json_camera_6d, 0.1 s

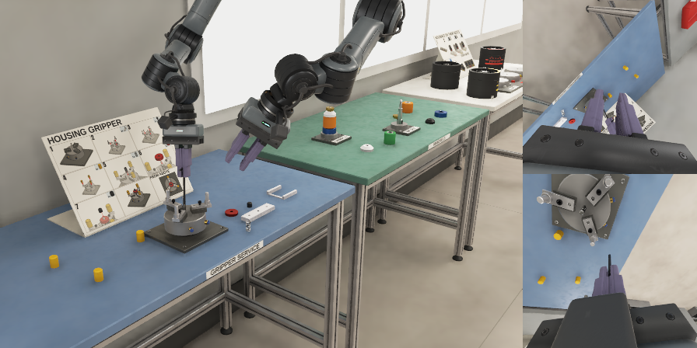R -198 -5 1442, 0 99 14, 98 3 -20, 4. L -48 -30 1138, -54 72 44, -84 -49 -23, 22. Base. Camera 727, -1 -93 -36
{"right": {"position": [-0.198, -0.005, 1.442], "rotation": [0.197, -0.137, 0.971, 0.980, 0.026, -0.195], "gripper": 0.004}, "left": {"position": [-0.048, -0.030, 1.138], "rotation": [-0.051, 0.497, -0.867, -0.840, -0.491, -0.232], "gripper": 0.022}, "base": [0.000, 0.000, 0.000]}

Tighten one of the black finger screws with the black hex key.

{"right": {"position": [-0.217, -0.002, 1.471], "rotation": [0.065, -0.341, 0.938, 0.998, 0.016, -0.063], "gripper": 0.000}, "left": {"position": [-0.048, -0.030, 1.137], "rotation": [-0.051, 0.495, -0.867, -0.840, -0.491, -0.231], "gripper": 0.023}, "base": [0.000, 0.000, 0.000]}
